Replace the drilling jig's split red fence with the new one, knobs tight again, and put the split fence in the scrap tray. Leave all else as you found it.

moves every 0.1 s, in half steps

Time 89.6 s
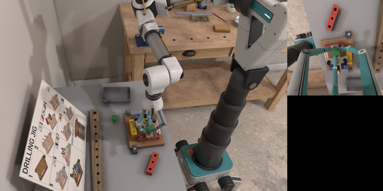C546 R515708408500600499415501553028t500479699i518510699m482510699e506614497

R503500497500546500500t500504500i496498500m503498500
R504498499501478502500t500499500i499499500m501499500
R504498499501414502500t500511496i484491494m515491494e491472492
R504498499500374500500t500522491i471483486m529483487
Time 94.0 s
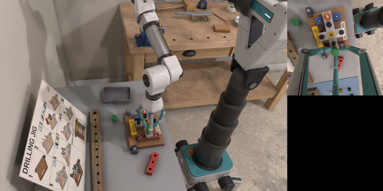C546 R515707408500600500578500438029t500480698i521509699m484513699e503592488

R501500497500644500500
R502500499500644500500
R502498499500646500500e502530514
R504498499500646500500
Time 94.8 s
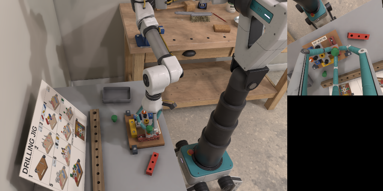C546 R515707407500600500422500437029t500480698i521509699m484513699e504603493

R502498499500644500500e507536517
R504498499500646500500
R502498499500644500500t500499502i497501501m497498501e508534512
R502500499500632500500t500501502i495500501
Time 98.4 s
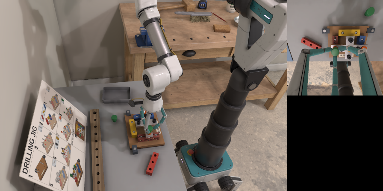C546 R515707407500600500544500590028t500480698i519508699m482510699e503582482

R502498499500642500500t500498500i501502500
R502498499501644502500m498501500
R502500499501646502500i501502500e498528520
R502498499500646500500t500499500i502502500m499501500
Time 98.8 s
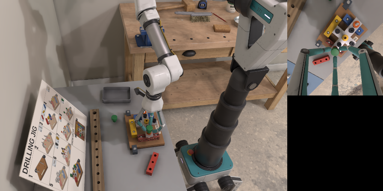C546 R515707408500600500597500522032t500478698i520510699m480511699e503586485

R502498499500646500500t500498501m499501500e499526517
R501498497500646500500t500497501i501501500m499501500
R502500499500644500500i500501500e500528515
R501500497500644500500
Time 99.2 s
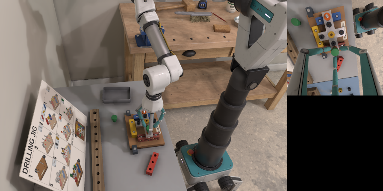C546 R515707408500600500578500438036t500476699i521512699m479512699e503591488

R502498499500644500500e501530516
R504498499500646500500
R502498499500646500500e501530518
R501498497500646500500
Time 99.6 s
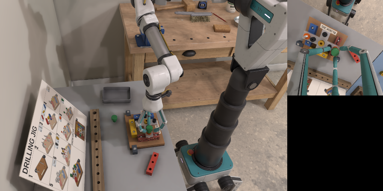C546 R515707408500600500500500400036t500475699i521512699m479512699e503597490

R501498497500644500500e503528516
R504498499500644500500
R504498499500646500500
R502498499500646500500e506536519
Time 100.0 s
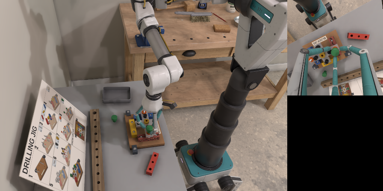C546 R515707407500600500422500438036t500475699i521512699m479512699e504603493

R502498499500646500500
R501498497500644500500
R502500499500642500500t500502500i498499500m501499500e509536514
R502498499500632500500t500504500i496498500m503498500
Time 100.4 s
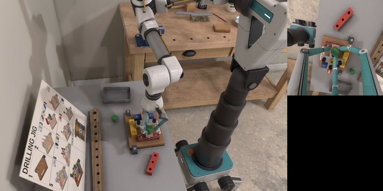C546 R515707408500600500402500521034t500477699i520512699m479512699e505610495

R504498499500614500500t500504500
R504498499500584500500t500504500i496498500m503498500
R504500499501556502500t500504500i497498500m503498500
R502498499501530502500t500499500i499500500m499500500
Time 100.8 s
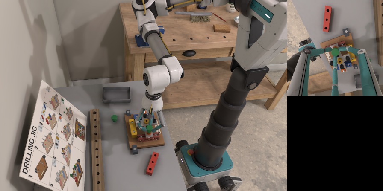C546 R515707408500600500424500565027t500481699i518509700m483510699e507615497

Rt500507497i489495496m509495497
Rt500514495i480490492m517490493
Rt500515495i479489492m519489493
Rt500517494i476488490m522487491
R502498499500492500500e497492499
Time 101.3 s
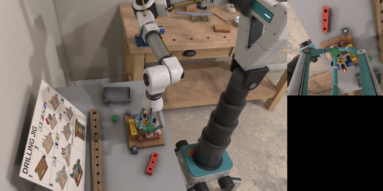C546 R515707408500600500426500567023t500482698i516508699m484509698e507615497

R502498499500450500500e493478498
R502498499500402500500
R502498499500370500500
R502498499500358500500t500518494i476486490m524488490e490460488
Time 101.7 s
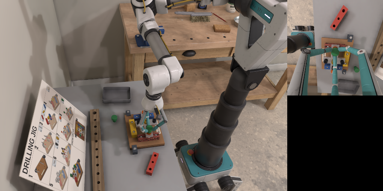C546 R515707407500600500401500515023t500482698i516509699m484508698e505611496

R502496499500356500500t500516495i478487491m523489491
R502496499500354500500
R501498497500354500500i477487491m522488491e493460483
R501498497500354500500
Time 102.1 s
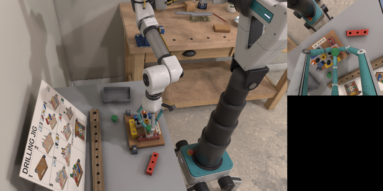C546 R515707408500600500427500432023t500482698i516508699m484509698e504604494

R503496497500356500500
R502496499500356500500e496466487
R502498499500356500500
R502498499501354502500e497466484
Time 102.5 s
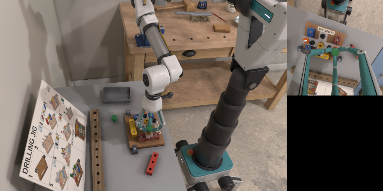C546 R515707408501600500496500400023t500482698i516508699m484509698e503598491

R503498497501354502500
R503498497500354500500
R503496497500354500500e499470484
R502498499500354500500t500518494i476486490m525488490
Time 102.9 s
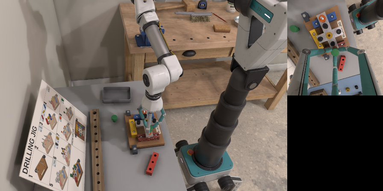C546 R515707408500600500583500444023t500482698i516508699m484508698e503592488

R504498499500354500500t500517495i478487491m523489491e500466481
R504498499500356500500
R504496499500356500500
R504498499501356502500
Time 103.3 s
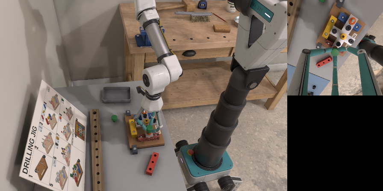C546 R515707408500600500596500529023t500482698i516508699m484509698e503587485

R504498499501354502500e503472482
R504498499500354500500t500519493i474485489m526487489
R504498499500354500500t500516495i477487491m523489491
R504498499500364500500t500512497i483490494m517492494
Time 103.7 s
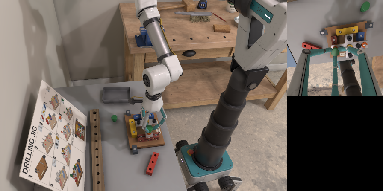C546 R515707407500600500537500593023t500482698i516508699m484509698e503582482

R504498499500406500500t500504499i494497498m506497498
R504498499500464500500t500499500i500501500m499500500e501494496
R502498499500538500500t500499500i501501500m499501500
R502498499500596500500t500498500i501501500m498501500e499512509
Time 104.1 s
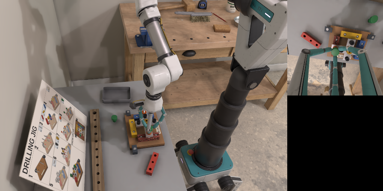C546 R515707407500600500525500597027t500480698i519509699m483510698e504581481

R502498499500630500500t500498500i501501500m498501500
R502498499500642500500t500498500
R502496499500644500500
R502498499500646500500t500498500i502502500m498501500e498522513
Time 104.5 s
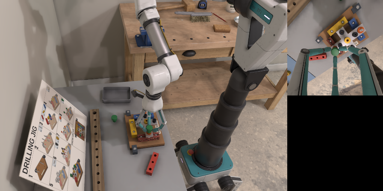C546 R515707408500600500590500544031t500478699i519510699m481511699e503585484

R502498499500646500500t500498501m498501501
R503498497500646500500t500498501i502502500m498501501
R503500497502644499500
R502500499502644499500t500499500e500530513
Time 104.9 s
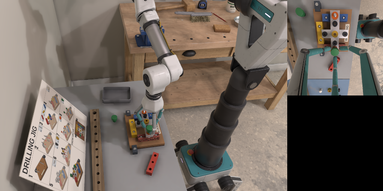C546 R515707407500600500590500457036t500476699i522512699m479512699e503590487

R502498499500646500500
R502498499501646502500
R501496497500646500500e501528516
R502498499500644500500
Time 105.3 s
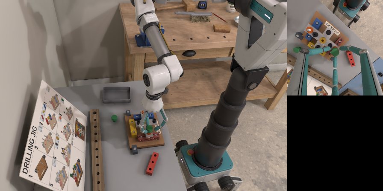C546 R515707407500600500522500402036t500475699i522512699m479512699e503595490

R501498497500644500500m499500500
R504500499500644500500e503534518
R502500499500646500500
R502498499500646500500e505532515
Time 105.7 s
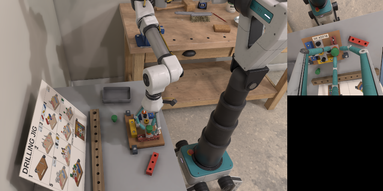C546 R515707408500600500438500422037t500475699i522512699m478512699e503601492

R502498499500646500500
R501498497500646500500
R504500499500646500500e508538512
R502498499500642500500t500502500i498499500m503499500
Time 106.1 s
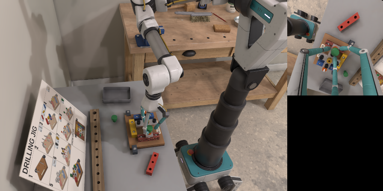C546 R515707407500600500400500500037t500475699i522512699m478512699e505608495

R502498499500630500500t500505500i496498500m505498500
R502498499500614500500i496498500e507528510
R502498499500584500500t500505500i496498500m504497500
R503498497501548502500t500501500i499500500m501499500
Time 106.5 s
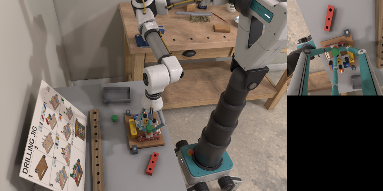C546 R515707408500600499420501561027t500480700i518510699m483510700e506613497

R503498497501480502500t500511496i487493495m514492495
R503498497500414500500t500520492i474486489m525485489
R502498499500372500500t500524491i469482486m531482485e491464490
R502498499500358500500i470481486m532482485
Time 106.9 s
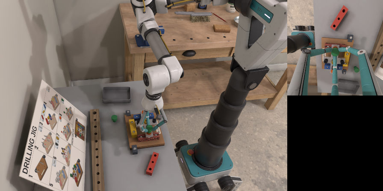C546 R515707407500600500401500515023t500483698i515510698m484508699e505611496

R502496499500356500500t500524491i470480485m534483484e490456488
R502496499500356500500
R501496497500356500500t500523491
R501496497500354500500e494462487
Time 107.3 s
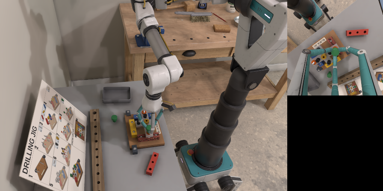C546 R515707408500600500426500432022t500483698i515510698m484508699e504604493

R501496497500354500500
R503496497500354500500e495462485
R504496499500356500500
R503496497500356500500t500524491i469480485m535484484e497464484
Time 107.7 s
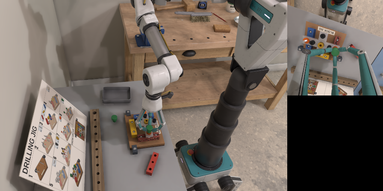C546 R515707408500600500507500400022t500483698i515510698m484508699e503597491

R503496497500354500500
R504496499500354500500
R504496499500354500500e500472485
R504498499501354502500
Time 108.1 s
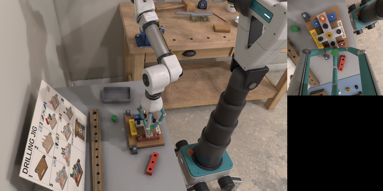C546 R515707408500600500582500443022t500483698i515509698m485509699e503592488

R504496499501354502500e500468481
R504496499500356500500
R504496499500356500500
R504498499500356500500
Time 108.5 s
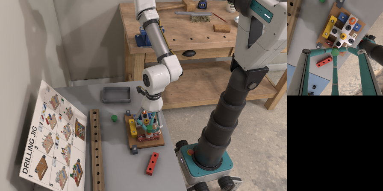C546 R515707407500600500596500529022t500483698i516509698m485509699e503587485

R504496499500354500500e503470482
R504496499500354500500
R502498499500354500500
R502498499500364500500t500523492i468481485m532483485e503478489
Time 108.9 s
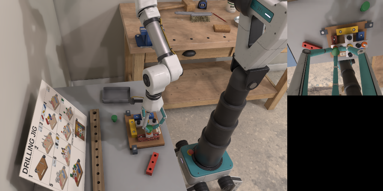C546 R515707407500600500547500588022t500483698i517508699m487510699e503582482

R502496499500404500500
R502492499t500522492i468483485m530483485
R502492499
Rt500521493m529482486
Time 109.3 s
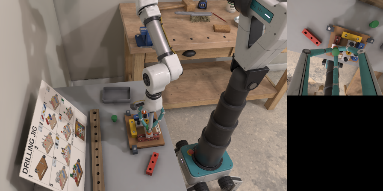C546 R515706407500600500507500600022t500483698i518508699m487510698e504579481

hold
Ri467484485
hold
R502496499
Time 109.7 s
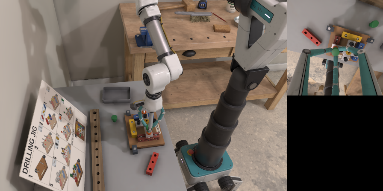C546 R515706408500600500507500600022t500483698i517508699m487510699e504579481

R502486499
R501478496
R494482481501512502500i467485485m528482486
R484494461501528502500
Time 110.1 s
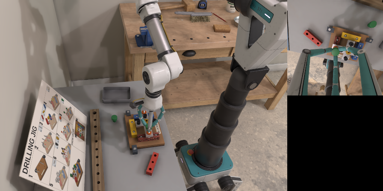C546 R514703406500600500511500599022t500483698i517509699m486510699e504578481

R468516437500556500500
R456536417500580500500e510552436
R450552405500600500500e518566421
R448560399501610502500e526574408
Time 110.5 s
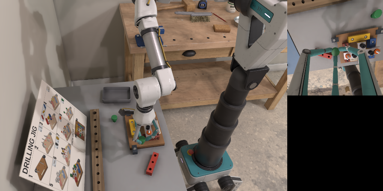C546 R506710392501600501558499582022t500483698i517509699m486510699e506586470

R452564404499610503500e531578417
R457562415499604503500i466484484e536574420
R467554435499584503500
R478546455499560503500
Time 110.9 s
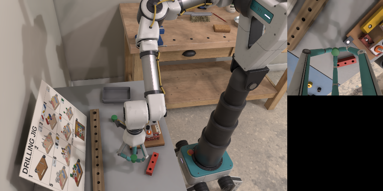C546 R499721377501600500594499535022t500483698i516509699m485509699e512599455

R488534474499534503500
R495524489m531483485
R499514498
hold
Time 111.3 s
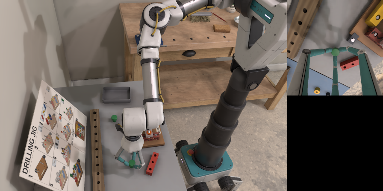C546 R497726375500600500597500525022t500483698i516510699m485509699e514604452

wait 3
Rt500516495i474487489m524487490
Rt500505498i491495497m509495497
Rt500499500i501500500m499500500
Rt500499500i501501500m499501500
Rt500499500i501501500m499501500
Rt500498500i501501500m499501500
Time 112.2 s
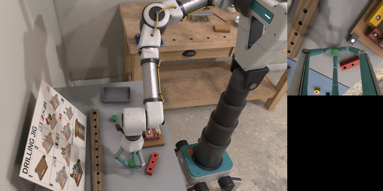C546 R497726375500600500597500525028t500481698i518511699m483511699e514604452

Rt500496500i503502500m497502500
hold
Rm497502500
Rt500498501i502500500m498501500
R504496499t500498501i501500500
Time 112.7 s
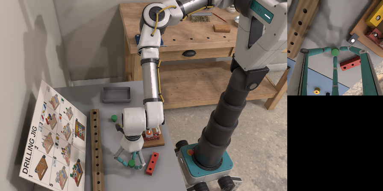C546 R497726375500600500597500525036t500477698i521513699m479513699e514605452

R504484499t500498501m499500500
R503470501t500496500i503502500m497501500
R507454515t500491500i508505500m492504500
R515446535t500486500i512507500m488507500
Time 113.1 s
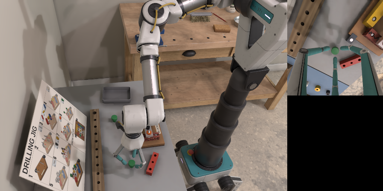C546 R497722376500600500597500525045t500471699i525514699m475514699e513601454

R525442568500502500500t500484500i514508500m485508500e464434568
R534442596500504500500t500483500i515509500m485509500e461426585
R541446619502506499500t500483500i516509500m484509500
R545452626501506497500t500484500i514508500m486508500
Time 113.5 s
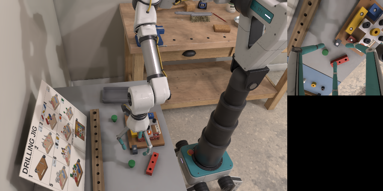C546 R502712391499600500597501523088t500449699i544525699m457525699e506588469

R544462629501506497500i509505500e478446611
R544468622e486452605
R539478607502504499500e492474595
R535486587502504499500e494508596
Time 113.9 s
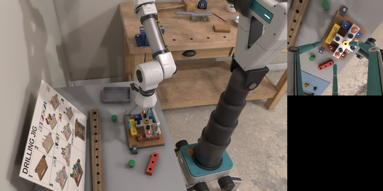C546 R509706413499600499598501520108t500439699i552530699m448530699e503580488

R523498562502504499500e496522576
R516506537
R507506515
hold
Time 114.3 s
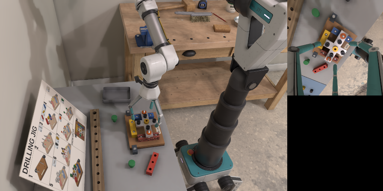C546 R512706422500600500598500519108t500439699i552530699m448530699e503583498

hold
hold
R502512499500502500500
R502524499
